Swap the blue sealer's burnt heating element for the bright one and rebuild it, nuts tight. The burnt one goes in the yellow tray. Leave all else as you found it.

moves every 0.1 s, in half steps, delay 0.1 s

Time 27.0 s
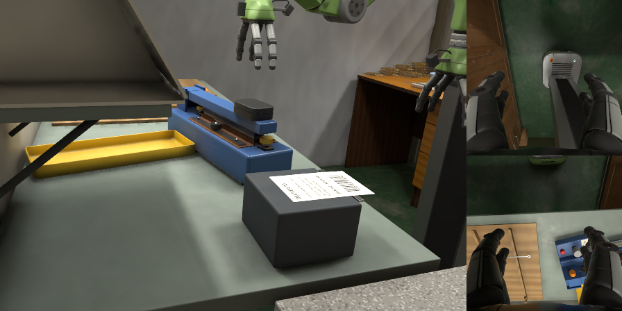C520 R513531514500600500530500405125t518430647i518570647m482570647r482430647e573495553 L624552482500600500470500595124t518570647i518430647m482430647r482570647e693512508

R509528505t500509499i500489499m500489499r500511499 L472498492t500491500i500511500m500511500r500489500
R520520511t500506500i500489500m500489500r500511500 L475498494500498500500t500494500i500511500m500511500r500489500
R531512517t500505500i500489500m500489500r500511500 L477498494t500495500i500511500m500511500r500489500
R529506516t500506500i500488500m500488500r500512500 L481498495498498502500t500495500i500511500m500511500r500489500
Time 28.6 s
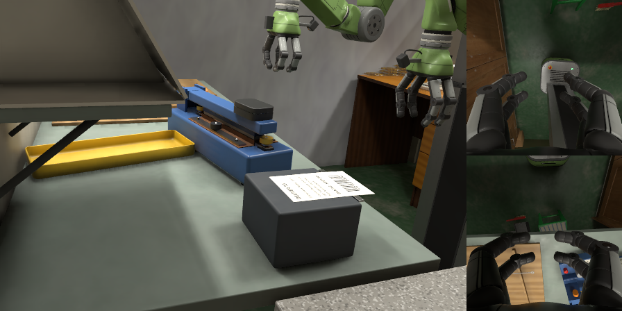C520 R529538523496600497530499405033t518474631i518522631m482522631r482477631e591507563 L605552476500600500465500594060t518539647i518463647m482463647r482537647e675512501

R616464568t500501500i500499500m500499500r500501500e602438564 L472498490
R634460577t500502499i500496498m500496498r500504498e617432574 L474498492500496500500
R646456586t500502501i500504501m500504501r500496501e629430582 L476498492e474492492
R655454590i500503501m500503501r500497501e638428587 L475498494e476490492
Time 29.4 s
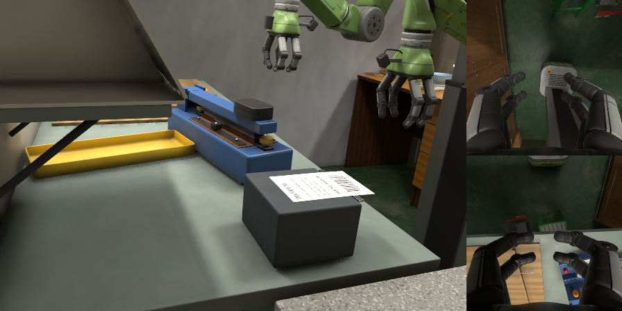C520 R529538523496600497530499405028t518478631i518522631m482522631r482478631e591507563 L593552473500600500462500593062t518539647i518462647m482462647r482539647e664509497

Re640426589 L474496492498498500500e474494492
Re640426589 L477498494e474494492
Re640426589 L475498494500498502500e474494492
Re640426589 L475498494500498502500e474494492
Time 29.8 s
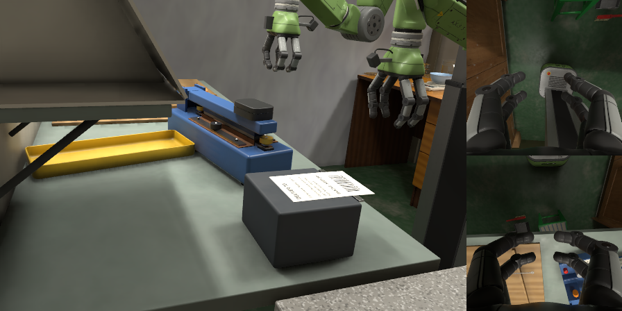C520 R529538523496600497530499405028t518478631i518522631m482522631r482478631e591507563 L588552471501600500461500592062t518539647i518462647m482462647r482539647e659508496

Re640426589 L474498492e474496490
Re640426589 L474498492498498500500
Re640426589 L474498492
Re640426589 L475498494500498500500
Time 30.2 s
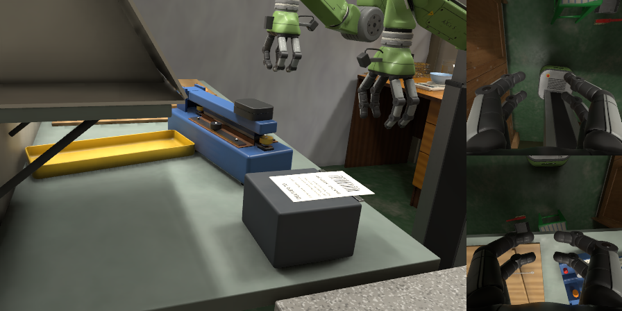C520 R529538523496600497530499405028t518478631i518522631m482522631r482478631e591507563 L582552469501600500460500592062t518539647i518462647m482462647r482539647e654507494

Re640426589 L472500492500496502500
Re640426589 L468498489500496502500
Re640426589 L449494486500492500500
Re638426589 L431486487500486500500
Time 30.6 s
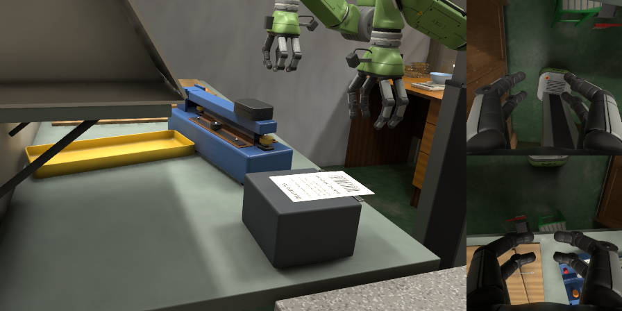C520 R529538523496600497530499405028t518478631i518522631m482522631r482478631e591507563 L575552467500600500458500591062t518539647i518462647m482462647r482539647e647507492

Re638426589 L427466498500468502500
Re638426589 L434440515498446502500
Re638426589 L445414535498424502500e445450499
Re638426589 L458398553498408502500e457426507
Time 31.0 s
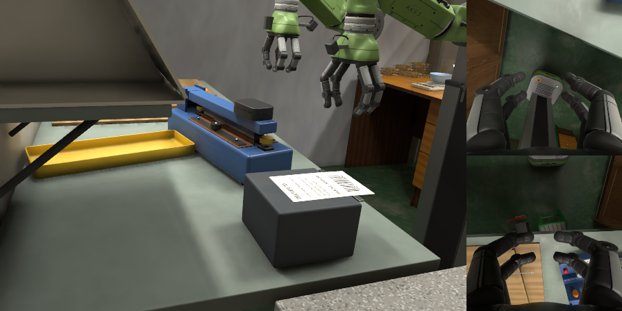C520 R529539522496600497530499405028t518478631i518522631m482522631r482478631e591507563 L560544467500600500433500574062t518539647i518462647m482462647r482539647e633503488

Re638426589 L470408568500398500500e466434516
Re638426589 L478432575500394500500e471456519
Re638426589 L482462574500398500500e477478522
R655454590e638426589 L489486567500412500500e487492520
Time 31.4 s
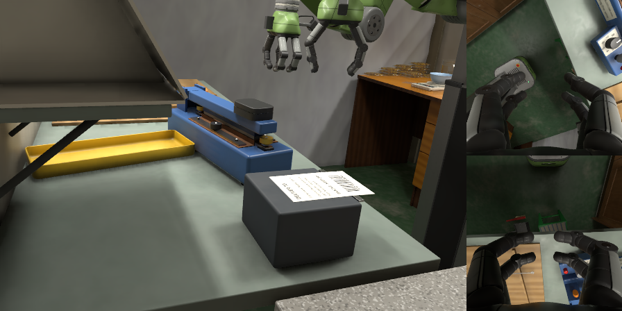C520 R529538523496600497530499405028t518478631i518522631m482522631r482478631e591507563 L554527481500600499401500511062t518539647i518462647m482462647r482539647e626490491

Re638426589 L494498550502438500500e492498515
Re638426589 L497500533502462500500e495498509
Re638426589 L501500516500482500500e497496505
Re638426589 L503498506500494502500
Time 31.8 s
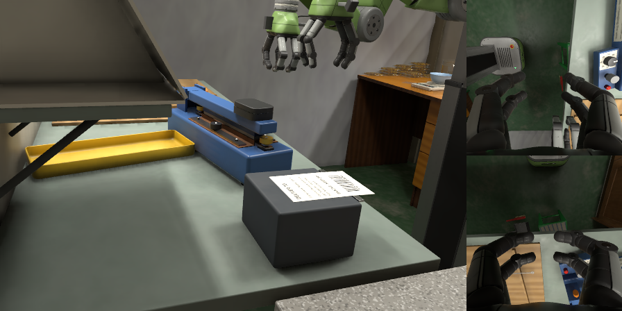C520 R529538523496600497530499405028t518478631i518522631m482522631r482478631e591507563 L552526490501600500404500471062t518539647i518462647m482462647r482539647e625489495

Re638426589
Re638426589
Re638426589
Re638426589
Re638426589
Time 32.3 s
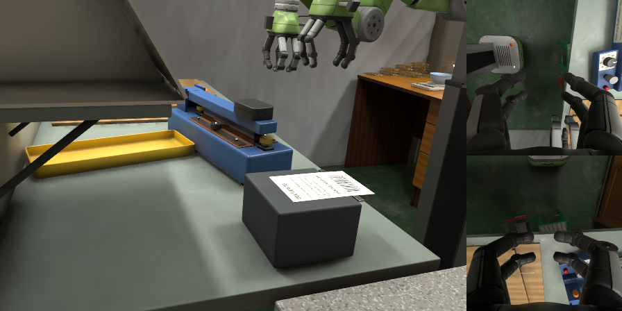C520 R529538523496600497530499405028t518478631i518522631m482522631r482478631e591507563 L552526490500600500405500470062t518539647i518462647m482462647r482539647e625489495

R502498502500500500500
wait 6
R504500501
R504502501
R505506503
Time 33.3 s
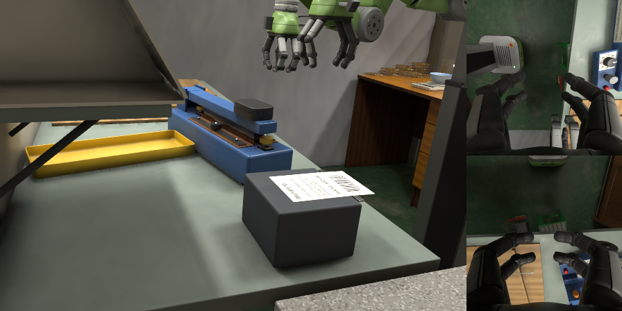C520 R529539523496600497530499405028t518478631i518522631m482522631r482478631e591507563 L552526490500600500405500470062t518539647i518462647m482462647r482539647e625489495

R505508503
R507508503
R509508505502500500500
R511510506502500498500
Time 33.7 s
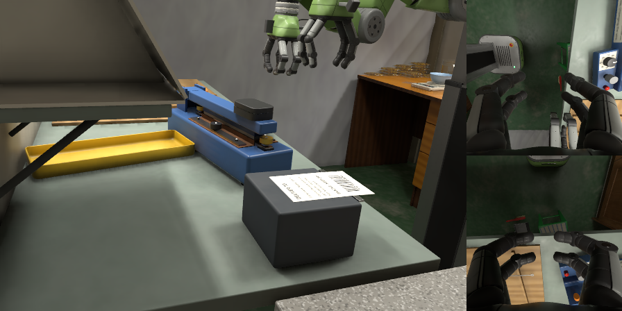C520 R530541523496600498530499405028t518478631i518522631m482522631r482478631e591508563 L552526490500600500405500470062t518539647i518462647m482462647r482539647e625489495

R513510506
R513508508
R516504510
R520502511502500498500e513492508
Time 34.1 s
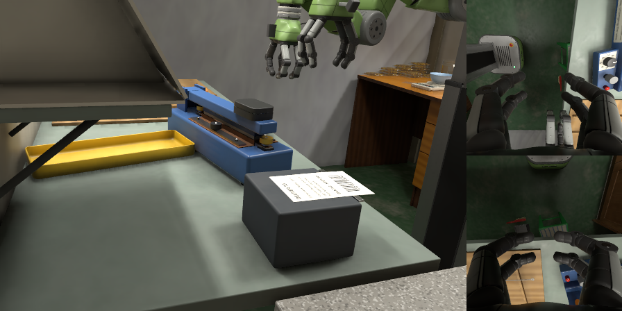C520 R532543524497600498530499405028t518478631i518522631m482522631r482478631e593510564 L552526490500600500405500470062t518539647i518462647m482462647r482539647e625489495

R522498513e516484510
R524494512e520474513
R527490514502500498500e525462516
R529482518503500495500e525446516
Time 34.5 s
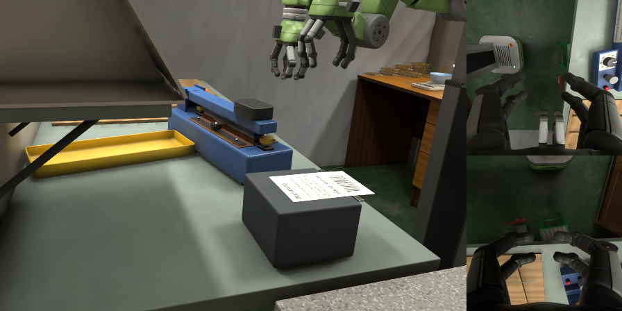C520 R536544526496600498530499405028t518478631i518522631m482522631r482478631e596512566 L552526490500600500405500470062t518539647i518462647m482462647r482539647e625489495

R531476519e527428518
R538468524507500491500e532414521
R550460530e541412528
R558450535e546416531
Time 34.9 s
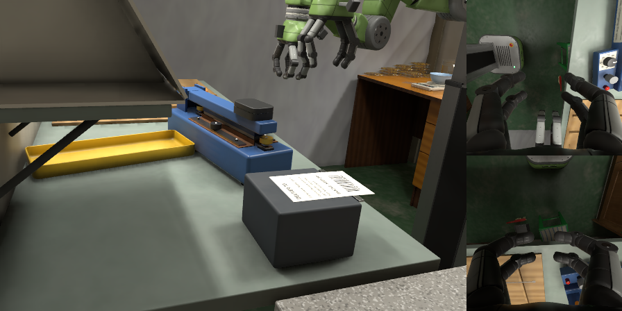C520 R536543526495600497530499405028t518478631i518522631m482522631r482478631e598513567 L552526490500600500405500470062t518539647i518462647m482462647r482539647e625489495

R568440542507500491500e552412534
R576432546e559402539
R583424549e566394544
R588418553e571388547
R592414556e575384549
R594412556506500489500e577380550
R594410558
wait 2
R594412558507500491500e579382552
R591418558507500495500e579400550
R582430558507498505500e581432550
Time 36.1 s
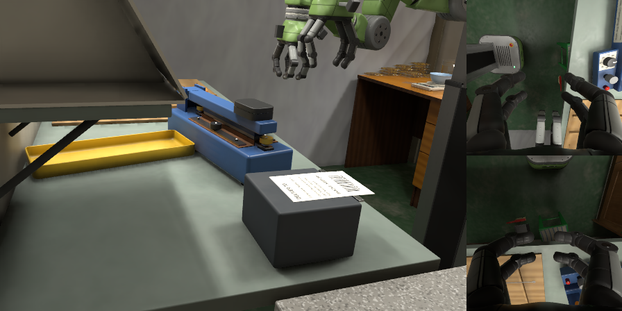C520 R536544526495600497530499405028t518478631i518522631m482522631r482478631e598513567 L552526490500600500405500470062t518539647i518462647m482462647r482539647e625489495

R572446555505498517500e592452556
R554464544503498528500e601450559
R524484520499500531500e590438554
R495504493493502530500e577420548
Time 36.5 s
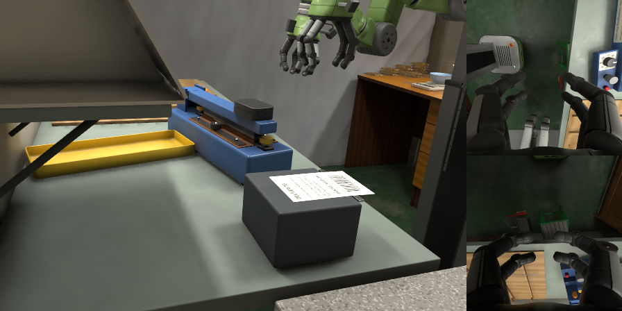C520 R542540531482598495531501405028t518478631i518522631m482522631r482478631e607518572 L552526490500600500405500470062t518539647i518462647m482462647r482539647e625489495

R482510479488502524500e569408548
R489504484489500518500e562402545
R495500493e549396539
Re540392532
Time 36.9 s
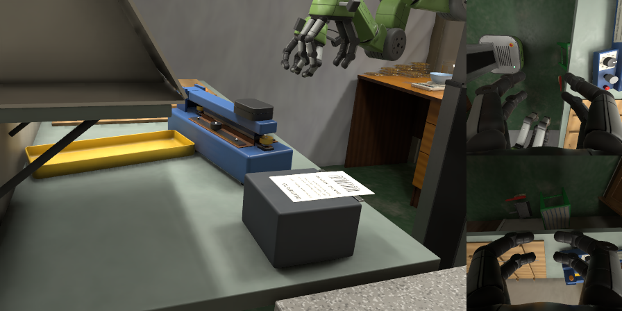C520 R540541529465593489530500405028t518478631i518522631m482522631r482478631e614521576 L552526490500600500405500470062t518539647i518462647m482462647r482539647e625489495

Re535390529
Re535390529
Re535390527
Re535390527
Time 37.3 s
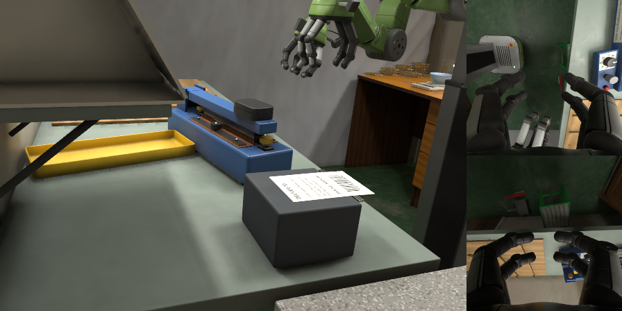C520 R540540529464593488531500405028t518478631i518522631m482522631r482478631e615521577 L552526490500600500405500470062t518539647i518462647m482462647r482539647e625489495

Re535390527
R500494500 L502494500
R500494500
L502496502
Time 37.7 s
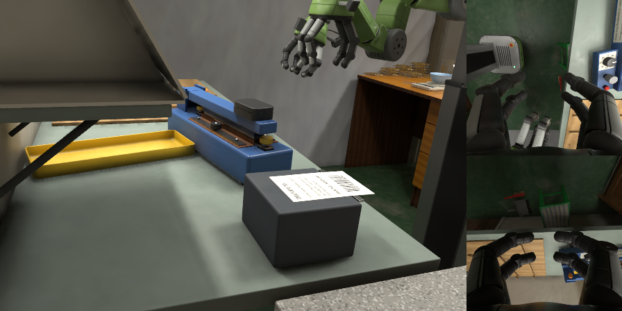C520 R540540529464593489531500405028t518478631i518522631m482522631r482478631e615521577 L552526490500600500405500470062t518539647i518462647m482462647r482539647e625489495

hold
hold
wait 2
R516500510498500502500e505520503 L502504500
R531498519
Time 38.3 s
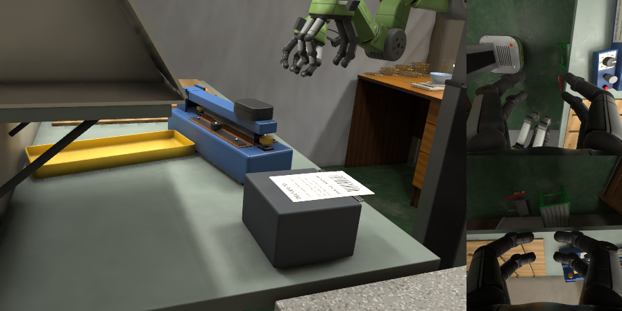C520 R540540529464593489530500405028t518478631i518522631m482522631r482478631e614521576 L552526490500600500405500470062t518539647i518462647m482462647r482539647e625489495

R543494527499500504500
R543486529499500504500
R546488531499500504500
R543488529499500504500
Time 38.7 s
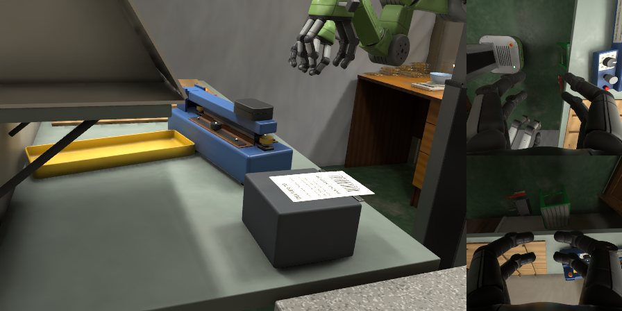C520 R547539533462592488530500405028t518478631i518522631m482522631r482478631e620525581 L552526490500600500405500470062t518539647i518462647m482462647r482539647e625490495

R543490527499502504500 L502498502
R543492527
R543490527499500504500
R543490529
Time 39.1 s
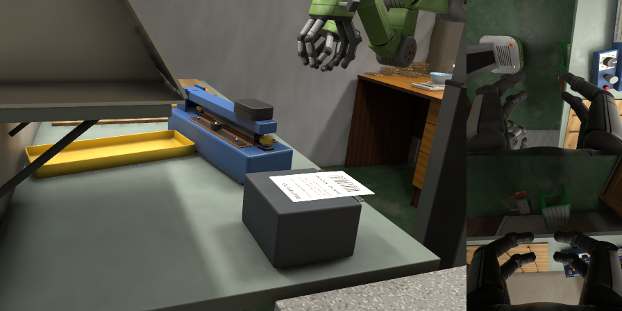C520 R556537539459590487530499405028t518478631i518522631m482522631r482478631e628527587 L552526490500600500405500470062t518539647i518462647m482462647r482539647e625490495

R545490529499500504500
R545490529499500504500
R543490529499500504500
R541490528499500504500
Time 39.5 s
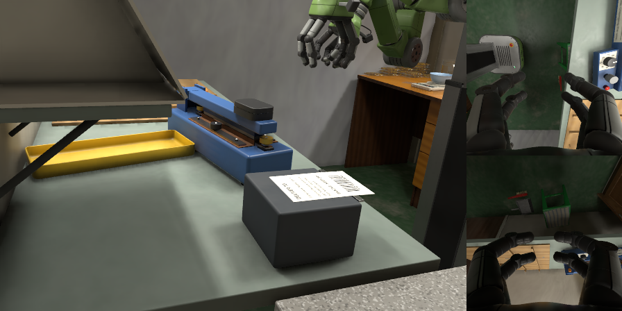C520 R565534546456589486530499405028t518478631i518522631m482522631r482478631e639527596 L552526490500600500405500470062t518539647i518462647m482462647r482539647e625490495

R536494522499500504500
R527496516
R514496510
hold
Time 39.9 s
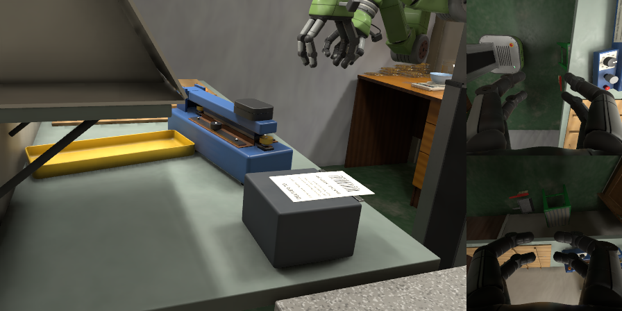C520 R572533550454587485530499405028t518478631i518522631m482522631r482478631e645525602 L552526490500600500405500470062t518539647i518462647m482462647r482539647e625490495

R502500500
hold
L502500500
R502508500e502504502 L502508500e500510500
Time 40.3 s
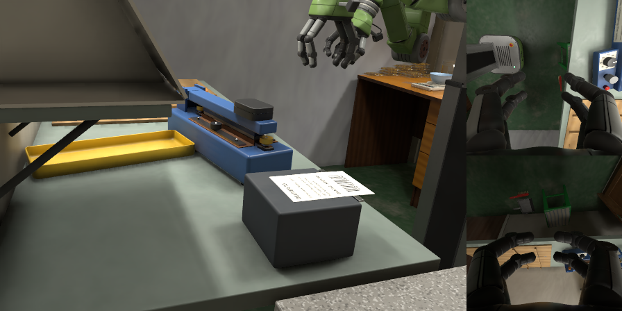C520 R572533550454588485530499405028t518478631i518522631m482522631r482478631e645525602 L552526490500600500405500470062t518539647i518462647m482462647r482539647e625490495

R502520500e502518502 L502520500e500522500
R502528500e500528500 L504528501e500528500
R502522500e500526500 L502522502e500524500
hold
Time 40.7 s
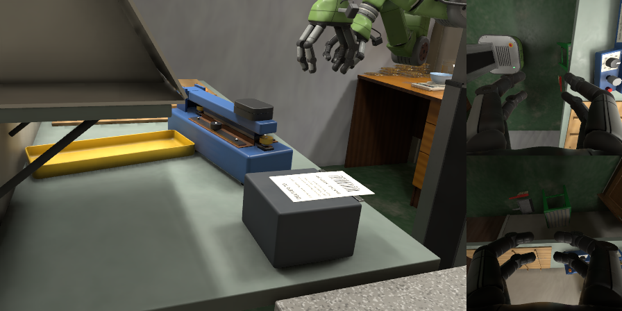C520 R572537550454588485530499405028t518478631i518522631m482522631r482478631e645528603 L552530490500600500405500470062t518539647i518462647m482462647r482539647e625493495

L502500500
hold
hold
R502500502
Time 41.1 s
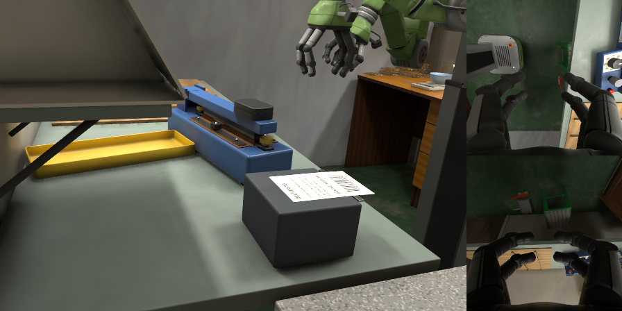C520 R572538550454588485530499405028t518478631i518522631m482522631r482478631e645529603 L552531490500600500405500470062t518539647i518462647m482462647r482539647e625495495

R495500497502500498500 L502496500
R479496485504500487500 L502486500
R461490472509500478500 L502478500
R449486464510500472500 L502476498
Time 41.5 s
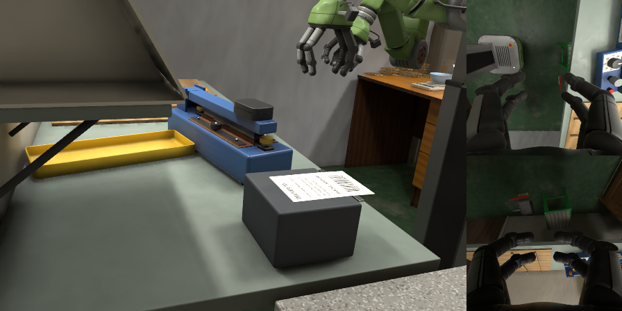C520 R569538549459590487530500405028t518478631i518522631m482522631r482478631e636529594 L552529490500600500405500470062t518539647i518462647m482462647r482539647e624493495

R447486460509500470500 L502482498
R449486462509500470500 L504490499
R454484465509500470500
R452484465508500472500
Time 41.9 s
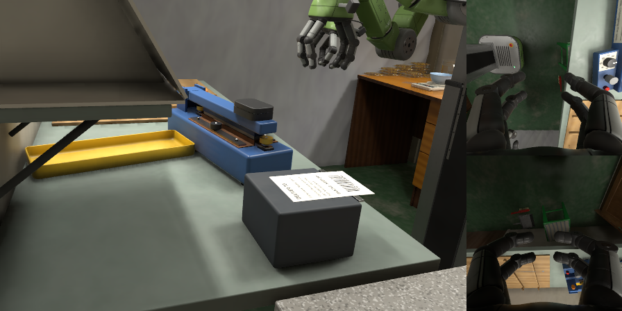C520 R559536541477597493530500405028t518478631i518522631m482522631r482478631e624519584 L552527490500600500405500470062t518539647i518462647m482462647r482539647e625491495

R454486467508500474500 L502498502
R461490472507498479500
R472492478504498485500
R488496488501500492500
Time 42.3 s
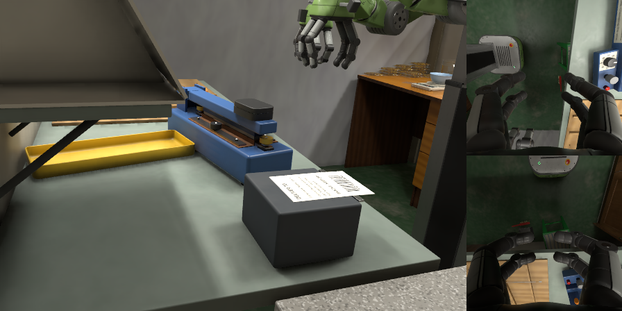C520 R550533535497600500530501405028t518478631i518522631m482522631r482478631e611501576 L552526490500600500405500470062t518539647i518462647m482462647r482539647e625491495

hold
hold
hold
hold
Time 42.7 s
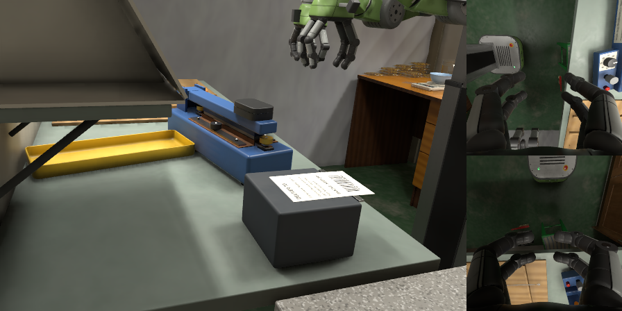C520 R548533534500600500530500405028t518478631i518522631m482522631r482478631e608498574 L552527490500600500405500470062t518539647i518462647m482462647r482539647e625491495

hold
B503500501
B509499505
B518497509
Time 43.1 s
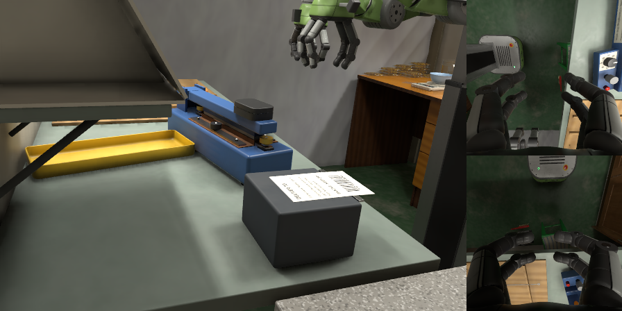C520 R548533533500600500530500405028t518478631i518522631m482522631r482478631e608498574 L552526490500600500405500470062t518539647i518462647m482462647r482539647e624491495

B526496514
R494502501500500500500 B534496518
B541495521
B547494523
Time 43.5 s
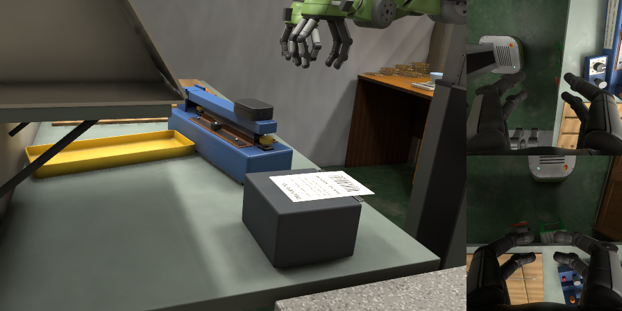C520 R540533528500600500534500406028t518478631i518522631m482522631r482478631e597498570 L545526484499600500406499466062t518539647i518462647m482462647r482539647e616491491

B551494526
B554494528
B554493529
B555493529
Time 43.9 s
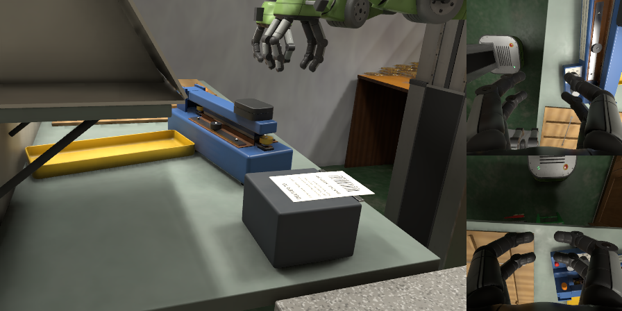C520 R520533514500600500540500409028t518478631i518522631m482522631r482478631e575498560 L529527471500600500408500460062t518539647i518462647m482462647r482539647e600491483

B554494528
B551494526
B546494524
B541495521
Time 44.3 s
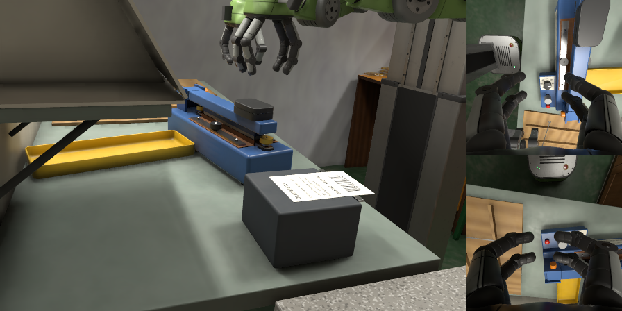C520 R502533498500600500548500412028t518478631i518522631m482522631r482478631e553498549 L514527456500600500412500452062t518539647i518462647m482462647r482539647e584491474

B535496518
Re497502496 Le498492498 B528496514
B519497510
B510498506
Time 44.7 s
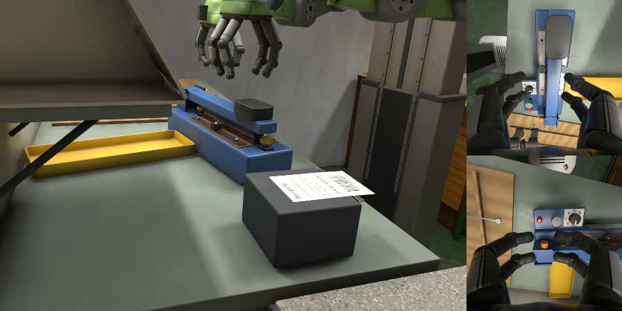C520 R490533486500600500552500415028t518478631i518522631m482522631r482478631e539498540 L504527444500600500415500448062t518539647i518462647m482462647r482539647e574490467

hold
hold
hold
hold
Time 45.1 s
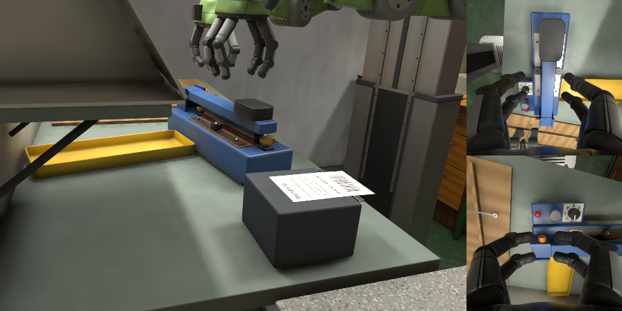C520 R489533484500600500553500415028t518478631i518522631m482522631r482478631e536498538 L503526443500600500415500447062t518539647i518462647m482462647r482539647e573490466

hold
hold
hold
hold
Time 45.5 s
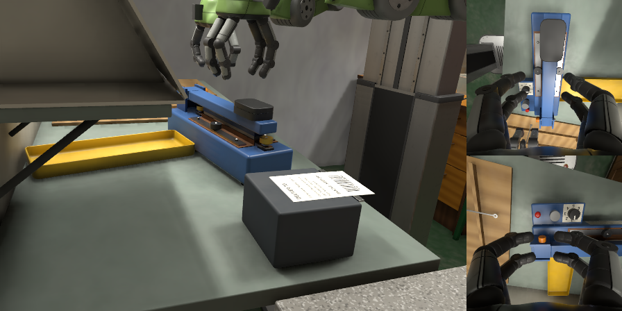C520 R488533484500600500553500415028t518478631i518522631m482522631r482478631e536498538 L503527442500600500415500447062t518539647i518462647m482462647r482539647e572490466

hold
R505516507 L493518505t500497500i500502500m500502500r500497500
R506534509e506524509 L479538507t500492499i500511499m500511499r500489499e486514500
R504540510e508522511 L475544508t500498500i500502500m500502500r500498500e486508500
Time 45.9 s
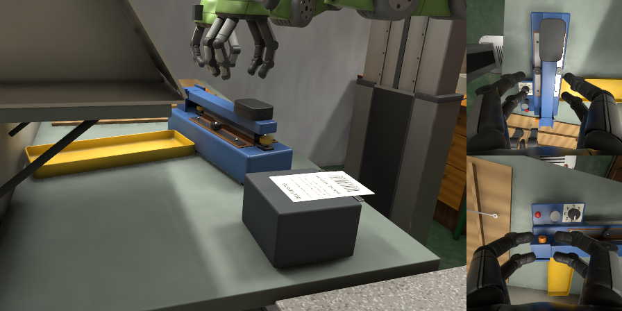C520 R489534484500600500553500415028t518478631i518522631m482522631r482478631e536499538 L503528443500600500415500447061t518539647i518462647m482462647r482539647e572491466

R501530506e506514509 L481532505t500491499i500513498m500513498r500488498
R503516504 L492518503t500502500i500496500m500496500r500503500
R505504503 L498504502
Li500493501m500493501
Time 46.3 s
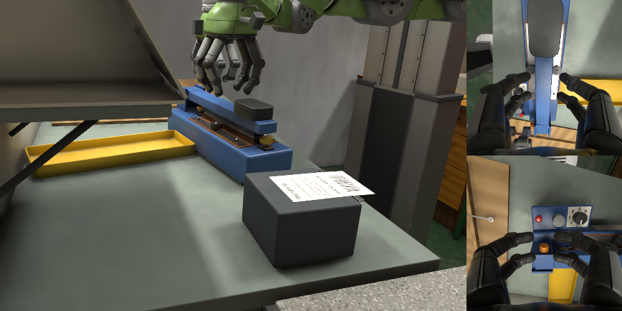C520 R489541485500600500553500415028t518478631i518522631m482522631r482478631e538503540 L498535444500600500415500447048t518532646i518469646m482469646r482531646e570493466

hold
hold
R500500500
hold
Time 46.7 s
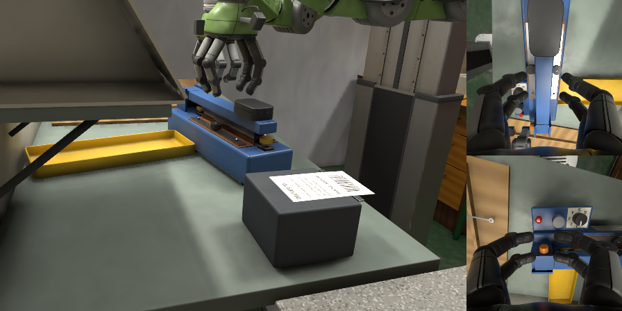C520 R489541486500600500553500415028t518478631i518522631m482522631r482478631e538503540 L498535444500600500415500447056t518536646i518464647m482464647r482535646e570493466

hold
hold
R505496503 L505498503
L507496503
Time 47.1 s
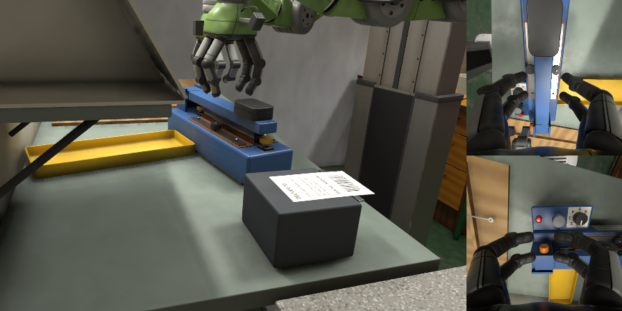C520 R489541485500600500553500415028t518478631i518522631m482522631r482478631e538503540 L498535444500600500415500447056t518536646i518464647m482464647r482535646e570493466

hold
hold
hold
hold
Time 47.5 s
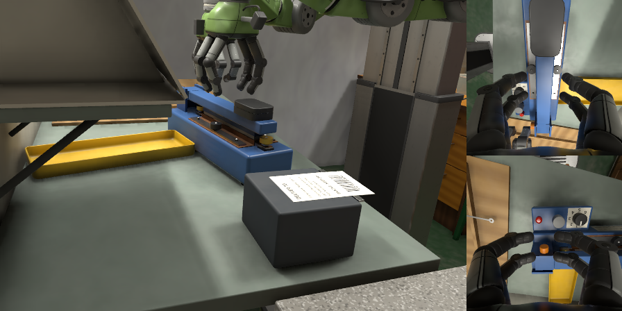C520 R489540486500600500553500415028t518478631i518522631m482522631r482478631e538503540 L499535444500600500415500447056t518536646i518464647m482464647r482535646e570493466

hold
hold
R502512500500502500500e501500504 L502514502t500498500i500504499m500504499r500496500
R500524498e502504502 L502528502t500488498i500518496m500518496r500482497e500508500
R500530498 L500538502t500497500i500505500m500505500r500495500
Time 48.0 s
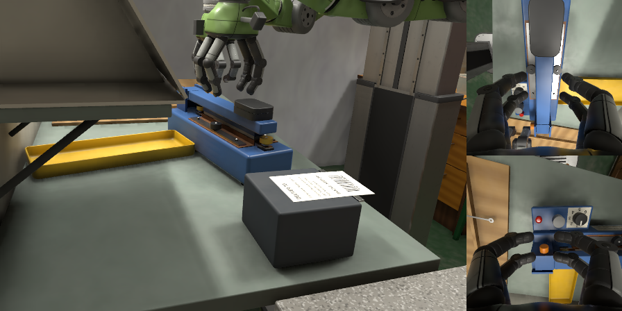C520 R489541485500600500553500415028t518478631i518522631m482522631r482478631e538503540 L499536444500600500415500447055t518535646i518465647m482465647r482535646e570494466

R498528498 L500536500t500486498i500518496m500518496r500482496
R498526498 L502532500t500505502i500492502m500492502r500508502
R500518500498500500500 L502522502t500505501
R500510502 L504520501t500509501i500489502m500489502r500511502
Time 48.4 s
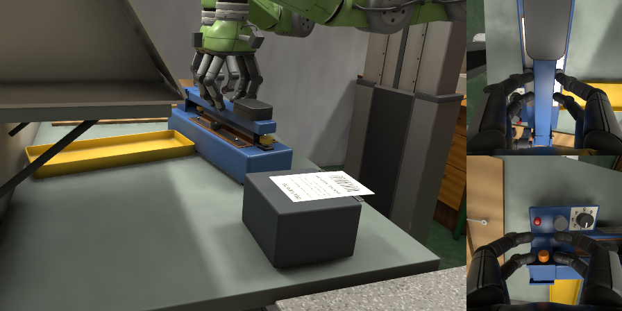C520 R489548485500600500553500415028t518478631i518522631m482522631r482478631e538505540 L498542444500600500415500447034t518525645i518476645m482476645r482524645e571497466

Lt500503500i500495500m500495500r500506500
Li500499500m500499500r500502500
Rt500504500i500497500m500497500r500503500 Lt500497500i500503500m500503500r500496500
Rt500506500i500495500m500495500r500505500 Lt500495500i500505500m500505500r500495500
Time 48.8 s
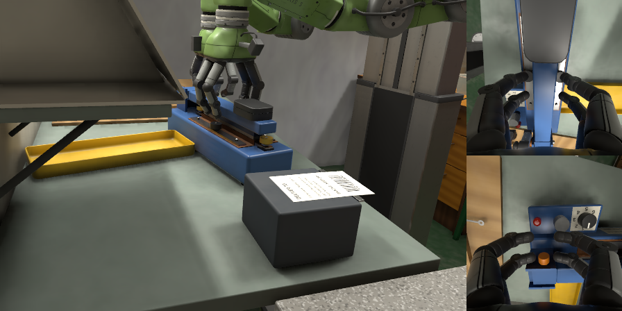C520 R488549485500600500553500415028t518478631i518522631m482522631r482478631e538506541 L498545444500600500415500447051t518533647i518466646m482466646r482534647e571498466

Ri500495500m500495500r500505500 Lt500495500i500505500m500505500r500495500
Rt500503500i500495500m500495500r500505500 Lt500495500i500505500m500505500r500495500
Rt500502500i500495500m500495500r500505500 Lt500495500i500505500m500505500r500495500
Rt500502500i500495500m500495500r500505500 Lt500495500i500505500m500505500r500495500
